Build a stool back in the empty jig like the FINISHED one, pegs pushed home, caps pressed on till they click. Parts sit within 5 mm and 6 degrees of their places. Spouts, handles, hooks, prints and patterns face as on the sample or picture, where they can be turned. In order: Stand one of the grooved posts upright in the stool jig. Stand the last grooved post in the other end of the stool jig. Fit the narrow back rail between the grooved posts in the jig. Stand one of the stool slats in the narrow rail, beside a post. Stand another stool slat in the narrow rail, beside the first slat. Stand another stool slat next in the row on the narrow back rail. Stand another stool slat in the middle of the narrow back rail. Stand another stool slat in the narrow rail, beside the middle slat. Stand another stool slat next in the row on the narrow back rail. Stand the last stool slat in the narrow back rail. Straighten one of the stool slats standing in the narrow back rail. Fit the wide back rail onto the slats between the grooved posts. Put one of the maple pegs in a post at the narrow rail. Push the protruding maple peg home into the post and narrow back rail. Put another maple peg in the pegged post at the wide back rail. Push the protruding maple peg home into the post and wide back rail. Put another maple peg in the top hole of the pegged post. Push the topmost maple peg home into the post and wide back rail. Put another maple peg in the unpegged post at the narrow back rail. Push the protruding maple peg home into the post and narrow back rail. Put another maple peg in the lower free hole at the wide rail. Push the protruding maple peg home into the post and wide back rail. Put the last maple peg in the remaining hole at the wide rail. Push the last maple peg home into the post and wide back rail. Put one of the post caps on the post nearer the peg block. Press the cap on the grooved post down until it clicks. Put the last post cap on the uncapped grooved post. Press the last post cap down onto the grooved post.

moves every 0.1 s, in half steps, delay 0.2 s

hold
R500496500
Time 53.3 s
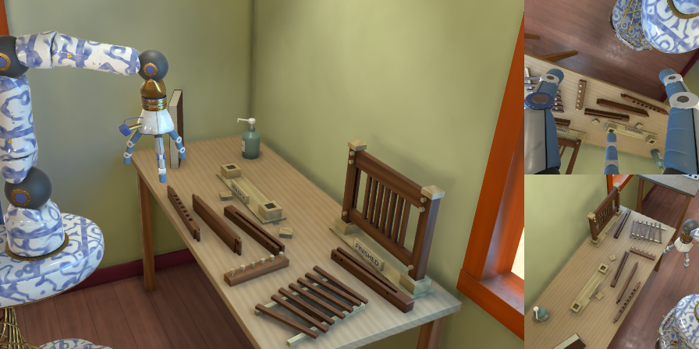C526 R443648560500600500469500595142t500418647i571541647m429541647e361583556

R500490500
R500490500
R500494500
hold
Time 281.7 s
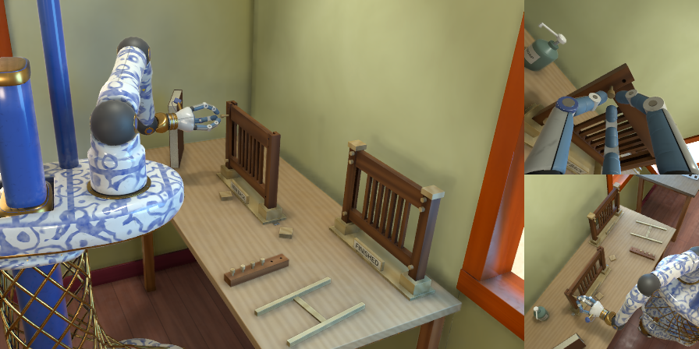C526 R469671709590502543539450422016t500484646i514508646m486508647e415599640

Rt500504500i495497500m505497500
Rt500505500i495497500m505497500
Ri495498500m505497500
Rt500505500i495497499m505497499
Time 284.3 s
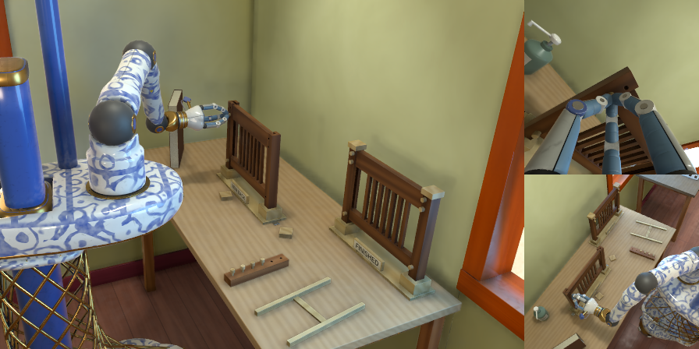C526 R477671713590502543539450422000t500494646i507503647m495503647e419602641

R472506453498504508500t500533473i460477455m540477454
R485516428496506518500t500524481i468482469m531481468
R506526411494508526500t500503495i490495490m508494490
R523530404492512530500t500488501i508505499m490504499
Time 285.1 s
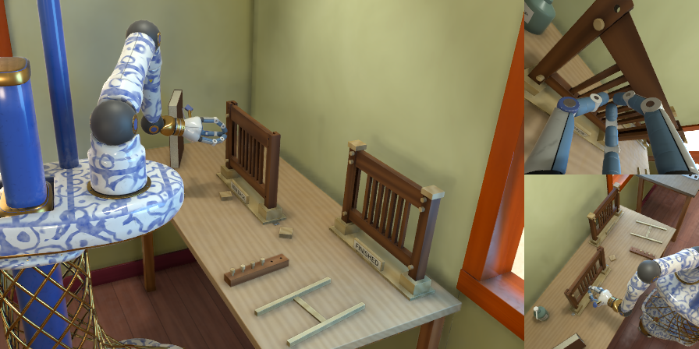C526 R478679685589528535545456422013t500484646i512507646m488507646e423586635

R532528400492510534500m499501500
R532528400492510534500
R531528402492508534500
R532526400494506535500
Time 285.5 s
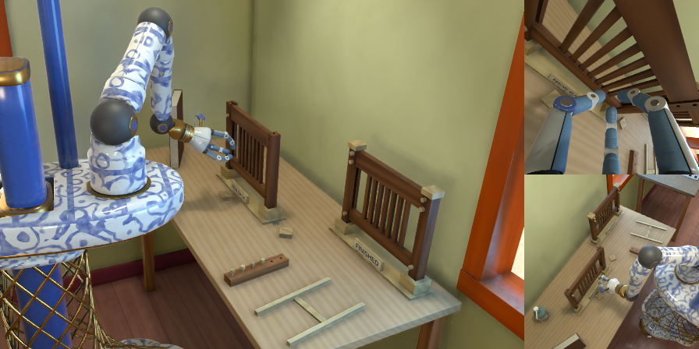C526 R484686663581551527549464421022t500481647i516509647m484509647e433576628

R534526401494508535500
R534528401492508534500
R533528402492506534500
R531526402492506534500
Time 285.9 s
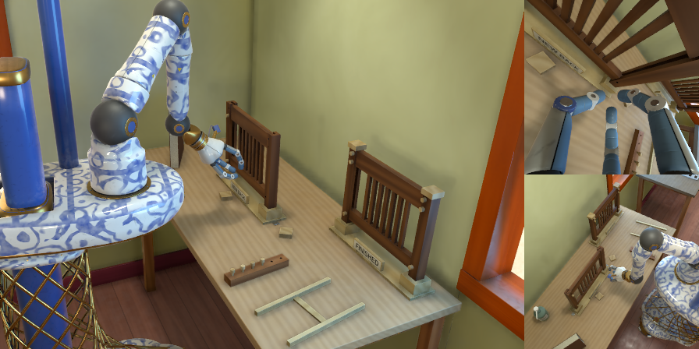C526 R491693641567571521553474419022t500481647i517509647m484509647e446568617

R534526401493506532500
R533526402494506530500
R534526401494506530500
R534526401496506527500
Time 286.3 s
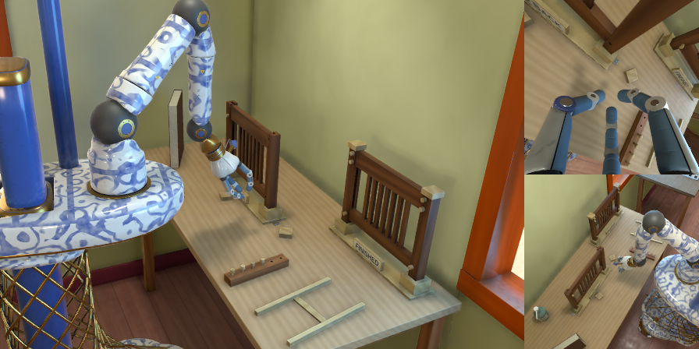C526 R497699619548586514555483418022t500481647i517509647m484509647e461564604

R534526401495504524500
R533526402496504522500
R533526402496504521500
R534526401497502519500
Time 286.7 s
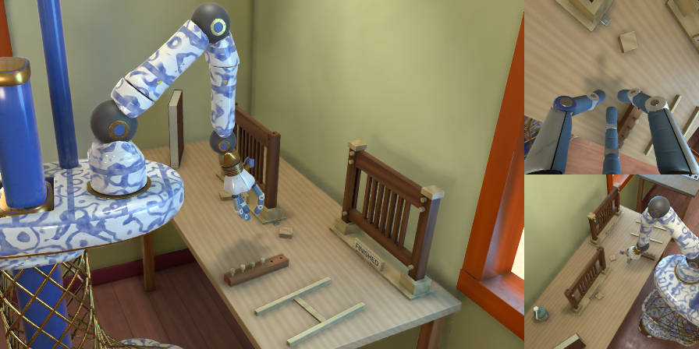C526 R504705597531595510555490417022t500481647i517509647m484509647e474565586

R534526405496502516500
R528528416497502514500
R524528429498502513500
R514526453498502508500
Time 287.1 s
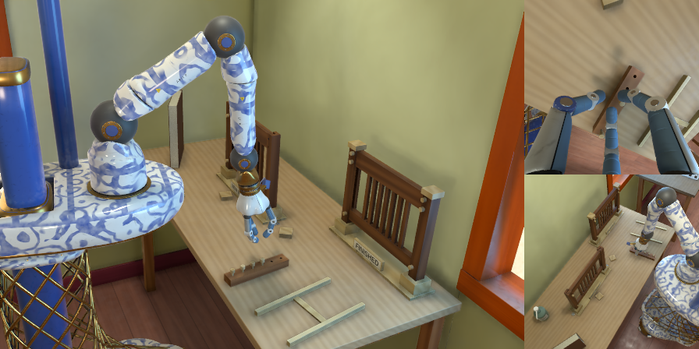C526 R510712576518598507554496416022t500481647i517509647m484509647e484569567

R506522479
R503512495
hold
hold
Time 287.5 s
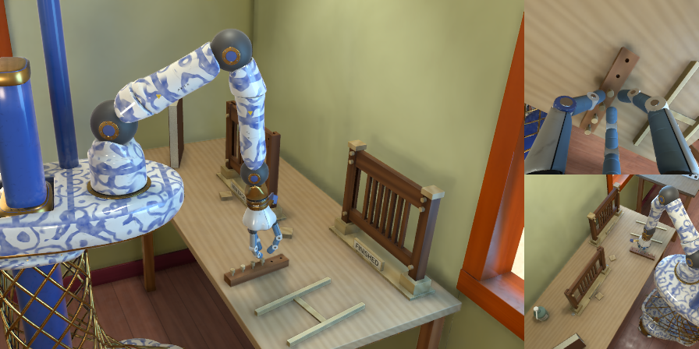C526 R513717567513599506553498416022t500481647i517509647m484509647e488575558

hold
hold
R499508502
R499516502
R500522500
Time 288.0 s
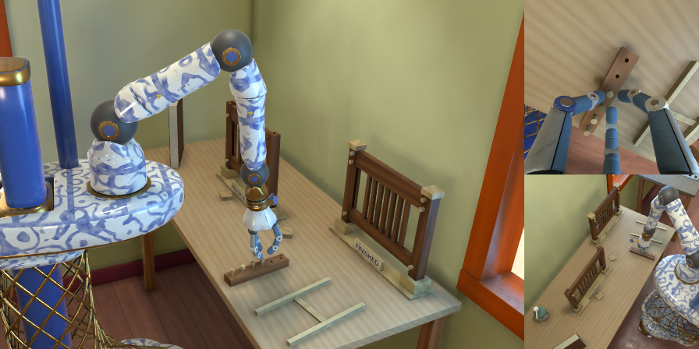C526 R513717567513599506553498415022t500481647i517509647m484509647e489575558

R500526500
R500522500
R500514500
R500506500
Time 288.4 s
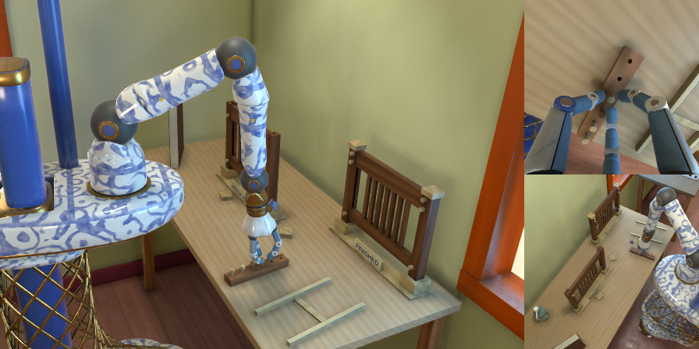C526 R513723567513599506553498415022t500481647i517509647m484509647e491580559

hold
R499500502
Rt500506500i495497500m505498500
R500500500
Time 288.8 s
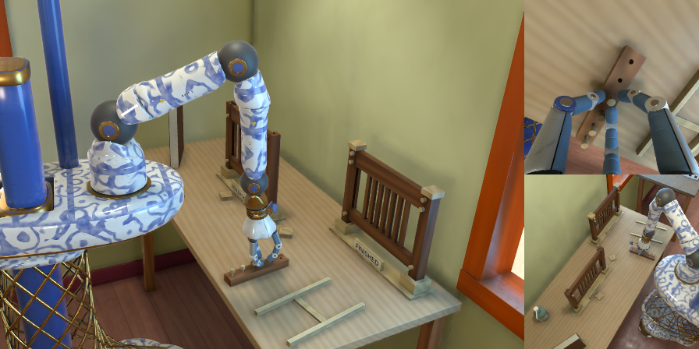C526 R513724567513599506553498415022t500481647i517509647m484509647e492581559

Rt500506500i495497500m505497500
Rt500506500i495497500m505497500
Rt500506500i495497500m505497500
Rt500502499i497499499m502499499
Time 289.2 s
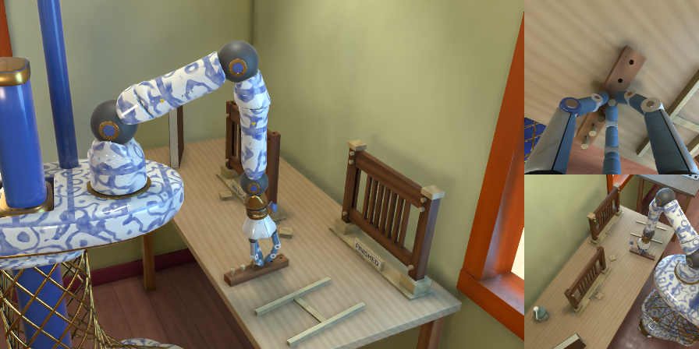C526 R513724568513599506553498415012t500487647i512507647m488507647e492581559

Rt500507495i490494493m510494493
Rt500513491i482490487m518489487
Rt500517490i478488484m522487484
hold
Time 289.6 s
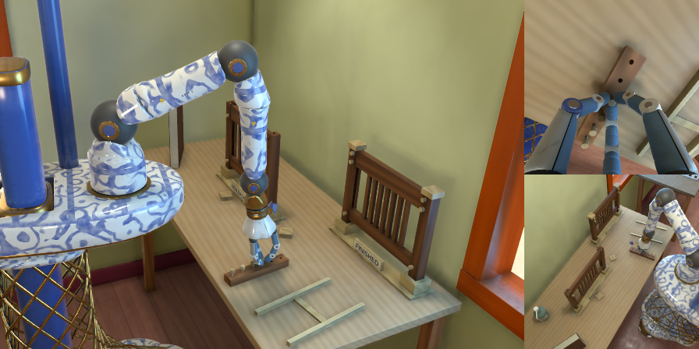C526 R513724568513599506553498415008t500489647i511506647m489507647e492581559

Ri480489486
Rm521488486
hold
hold
R498484499
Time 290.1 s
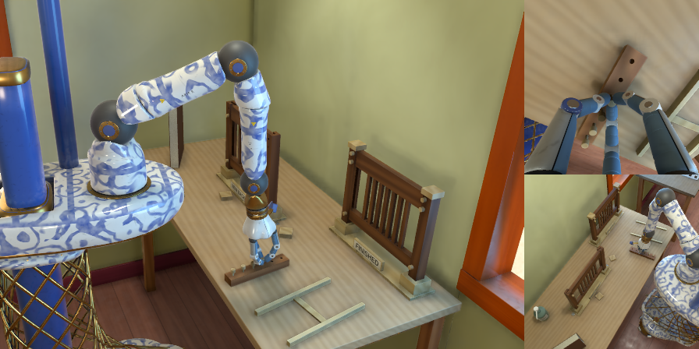C526 R513724568513599506553498415007t500489646i510505646m490506646e492581559

R496470503
R490460515499500497500
R484458532499498493500
R475460559499498488500
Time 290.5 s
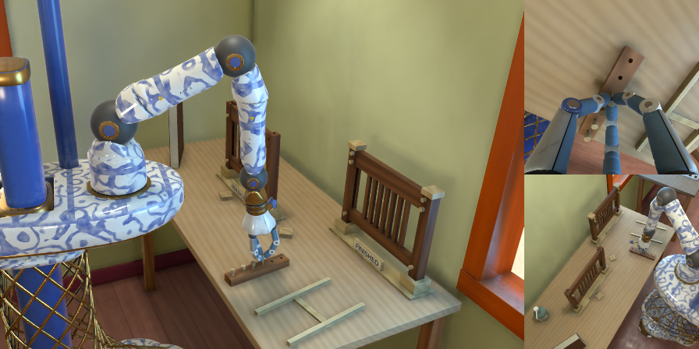C526 R512720568514599506553498415007t500489646i510505646m490506646e490578559

R467466584501498485500
R463472596500496482500
R463474598501496480500
R463476598501496480500e446486605
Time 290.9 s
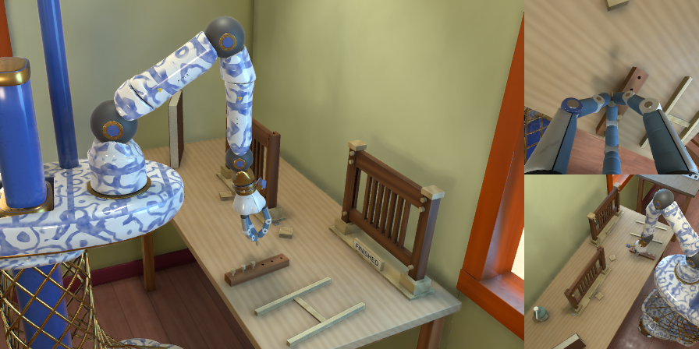C526 R508712580521597506554493416007t500489646i510505646m490506646e484570571

R463476598502496479500e434490606
R463476598502498479500e429492594
R464472598503498477500e425494583
R464470598504496473500e420496576
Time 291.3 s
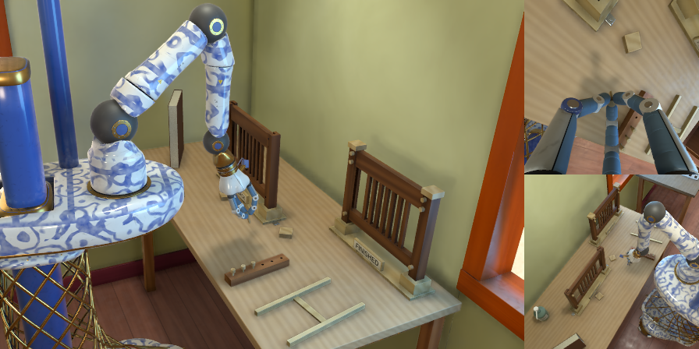C526 R499706605538592508555484418007t500489646i510505646m490506646e472567593

R463470596505496471500
R465468597505498471500
R466466595508498470500
R466464595510498467500i479490486m521487485
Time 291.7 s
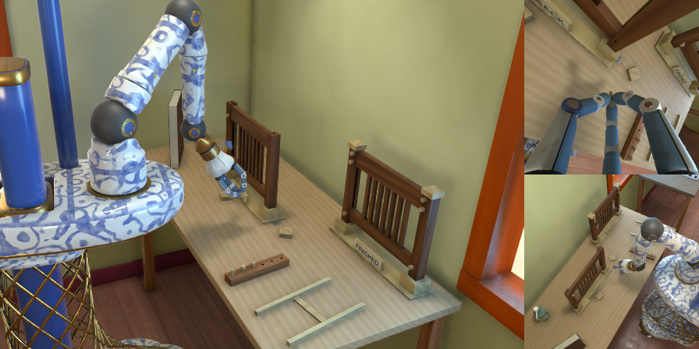C526 R492699626555583511553476418007t500489646i510505646m490506646e455566610

R468464596512498466500
R466462595512498466500
R467462593512496466500
R469460594513496464500
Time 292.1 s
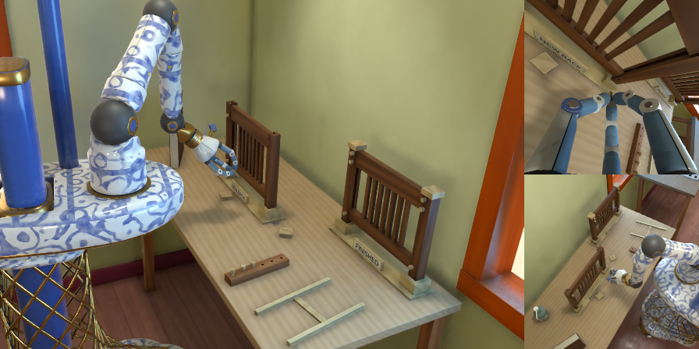C526 R485691648573566517547470417007t500489646i510505646m490506646e438568621

R469460594515496465500
R467462593516494468500
R468462591516494468500
R467462593518492469500
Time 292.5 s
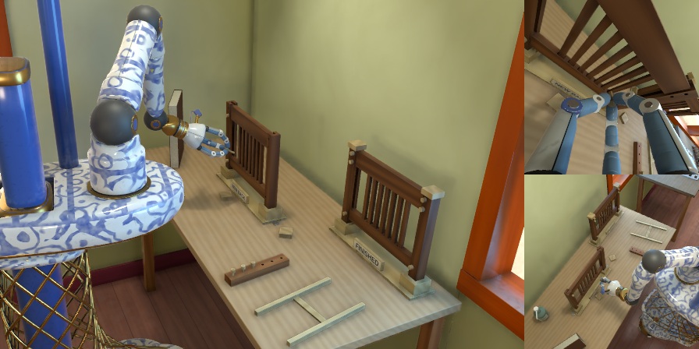C526 R480682666585547524541467415007t500489646i510506646m490506646e426575628

R467462593519490471500
R470460592520488474500
R472462589519486476500
R477466582518486478500
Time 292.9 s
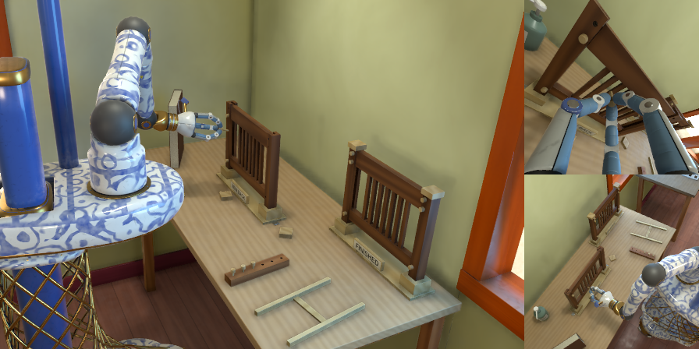C526 R472672689592520533538469413007t500489646i510505646m490506646e417584634

R486472573516486481500
R499482551510490489500
R511490528504496496500
R513496511502498496500
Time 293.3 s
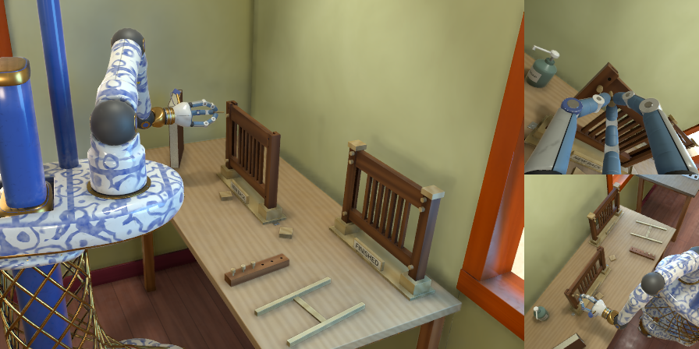C526 R468665706591502542541474413007t500489646i510506646m490506646e412593638

hold
R503500499500498500500
hold
hold
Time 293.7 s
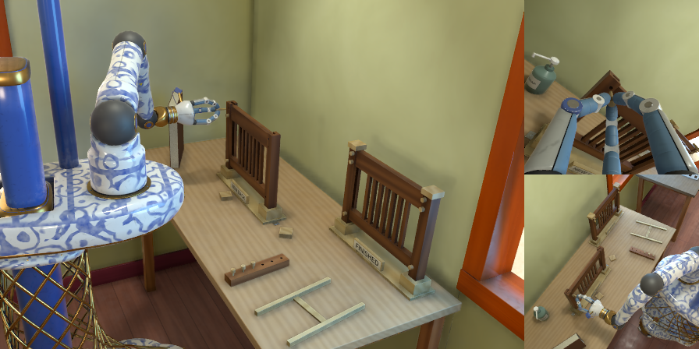C526 R469664709590500543542474413007t500489646i510506646m490506646e412595638

hold
R502500501501500498500
R503500504502500496500
R504500504503500495500
R506500505504500493500
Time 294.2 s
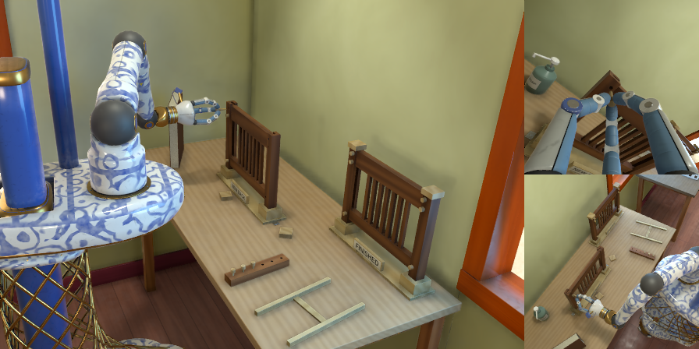C526 R469664709590499544542474413007t500489646i510506646m490506646e412595638

R505500503503500495500
R504500502502500496500
hold
R502500501501500498500
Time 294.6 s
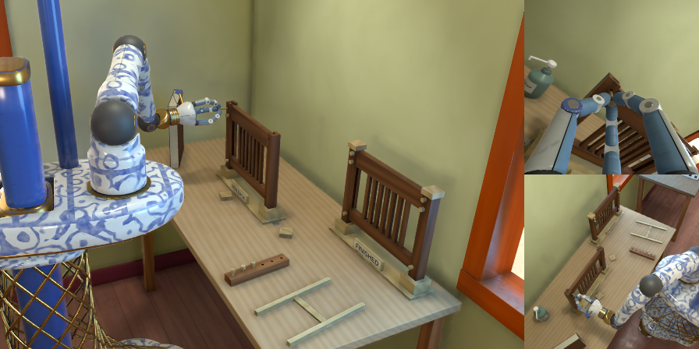C526 R471664710590495544541474413007t500489646i510506646m490506646e412598639

hold
hold
Rt499515492i480490487
hold
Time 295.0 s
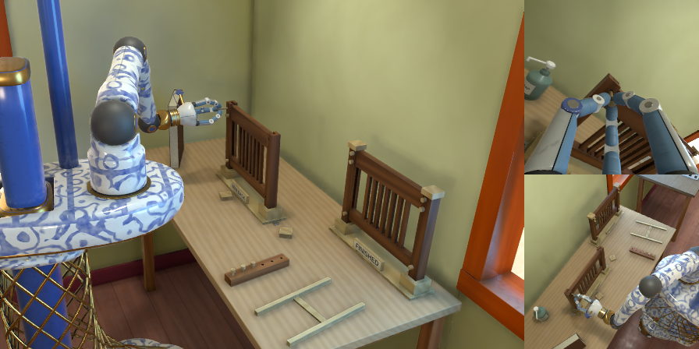C526 R471664710590493544541474412007t500489646i510505646m490506646e412599640

hold
R502500501
R505500503500502500500
R510500503
R512500504
R511498505499500502500
R513498506
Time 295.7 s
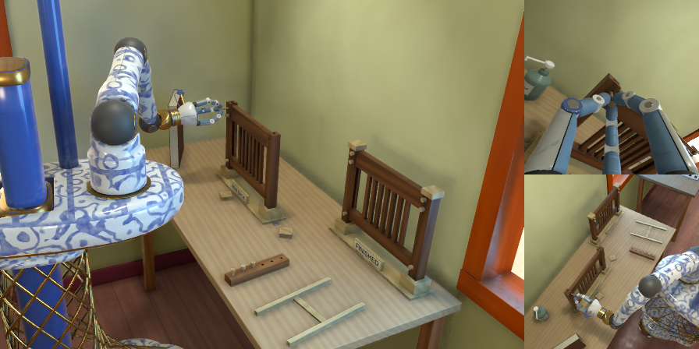C526 R472664711590493543540474412007t500489646i510505646m490506646e413600640

R513498506498500504500
R513498506
R510498503
R506500501
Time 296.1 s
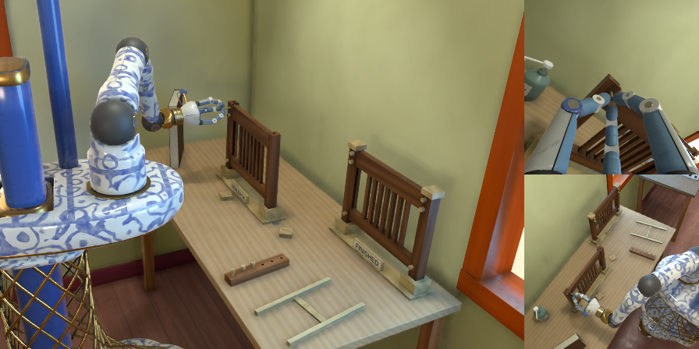C526 R474664712590495543540474412007t500489646i510506646m490506646e414599640

Rt499515491m522488484
hold
hold
R500500500t500508496i490495494m512493493
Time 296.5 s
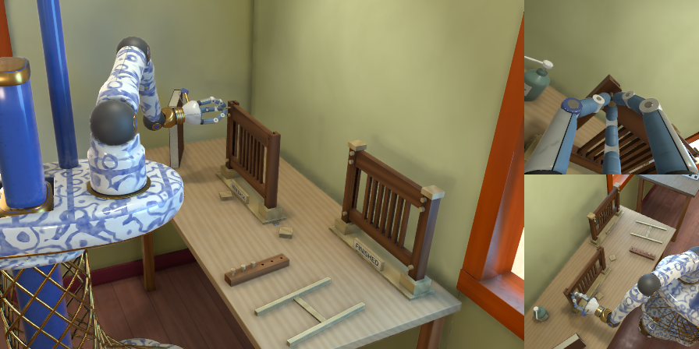C526 R475664712590495543540474412007t500489646i510506646m490506646e415599640

Rt500500501i499500500m500499500
Rt500499500i501500500m499500500
R499500497t500498500i501501500m499500500
R490500493498500504500t500498499i501501499m499501499
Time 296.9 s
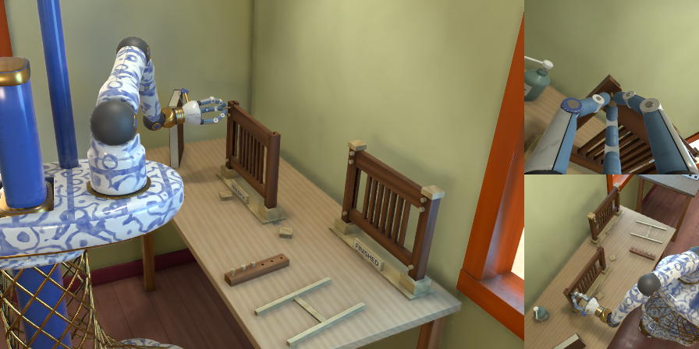C526 R475664712590495543540474412009t500488647i511506646m489507647e415599640

R478498487496500507500t500498499i502501499m498501499
R474498485496500509500t500498500
R477500488496500507500i502501500
R487500494t500498501m499500501
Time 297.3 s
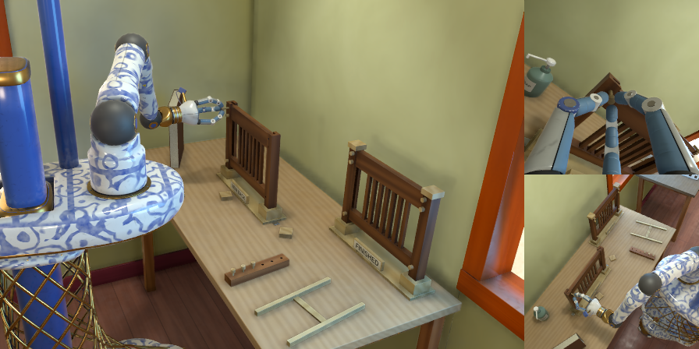C526 R472664710590499543541474413013t500486646i512507646m487508646e414597639

R496498498499500502500i501501501m499500501
R500500500
Rt500503500i499500501m502499500
Rt500505500i496498500m504498500
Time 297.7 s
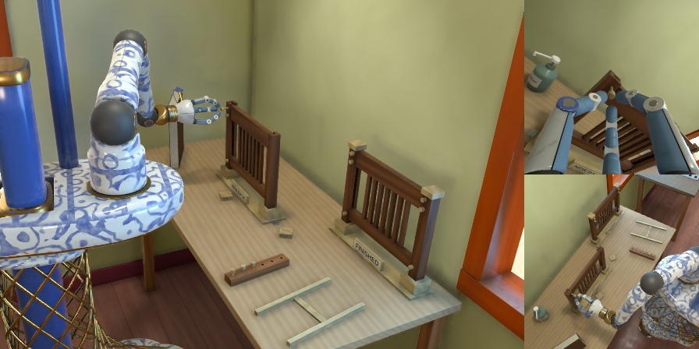C526 R469664709590502543542474413017t500484647i514508646m486508646e413594638

Rt500505500m504498500
Rt500505500i495497500m504498500
Rt500505500i496497500m504498500
Rt500505500i496497500m504498500
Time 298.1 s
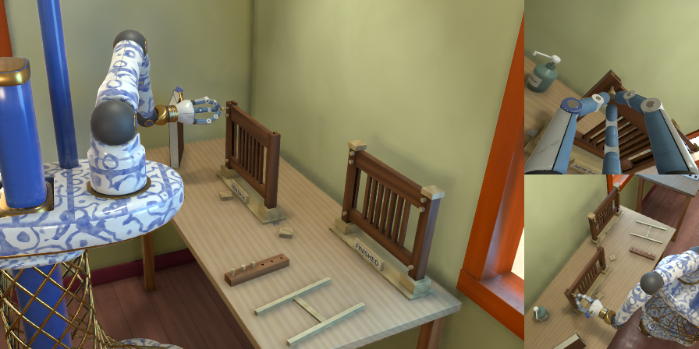C526 R469664709590503543542474413009t500488647i511507647m489506647e413594638

Rt500505500i495497500m505497500
Rt500504500i495497500m505497500
Rt500502499i497498499m502498499
R507498504t500506497i494496496m506496496
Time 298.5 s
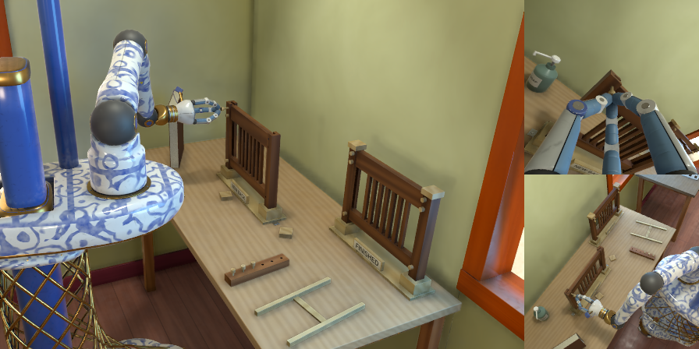C526 R469664709590503543542474413001t500493647i508504647m492505647e413594638

R516498508i494496496m506496496
R521500508i493496496
R519500507e502504501
R519498507t500510496i489494494m510494495
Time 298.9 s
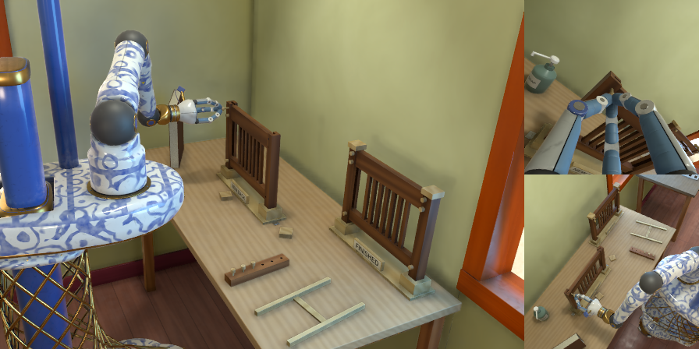C526 R472664710590503543542474413000t500493647i507504647m493504647e414594638

R520498510t500510495i488493493m511493493
R522500509t500511495m512493493
R522500509t500511494i487491492m513492492
R519500507t500512494i486491491m514491491
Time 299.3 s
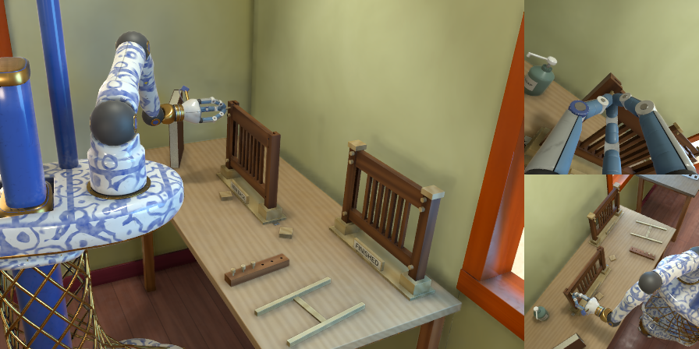C526 R475664712590502543542474413000t500495647i506504647m494504647e415595639

R515500505t500513493i484490490m515490490
R513500504i483489488m516490489
R517500506t500514492m517489488
R521500508t500515491i481488487m518488487
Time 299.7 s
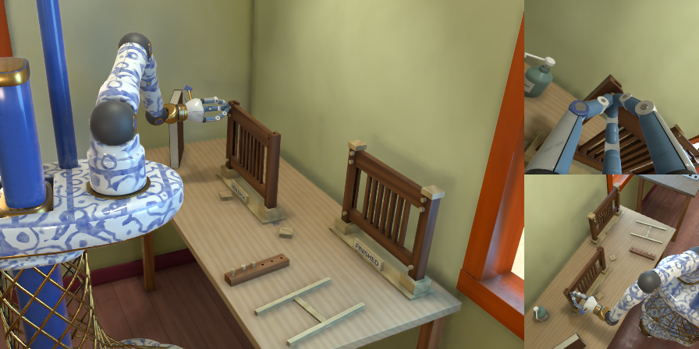C526 R477664713590502543542474413000t500495647i506505647m494505647e416596639

R522500509t500516491i480487486m519488486
R522500509t500516490i480487485m520487485
Rt500517490i479486484m521486485
Rt500518489i478486483m522486483
Ri477485482m523485482
R521500506t500519488i476484481m524485481
R511500501t500520487i475484480m525484480
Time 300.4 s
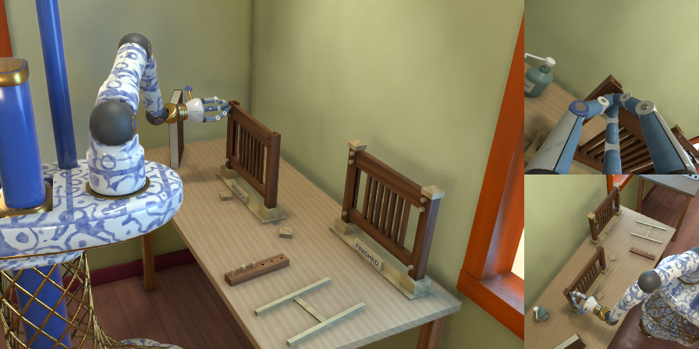C526 R477664713590503543542474413000t500495647i506505647m494505647e417596639

R496500494t500521487i474483479
R485502477499502502500t500522486i473483478m526483478
R476506454497506505500
R488514429492512512500t500514490i481488485m518488485
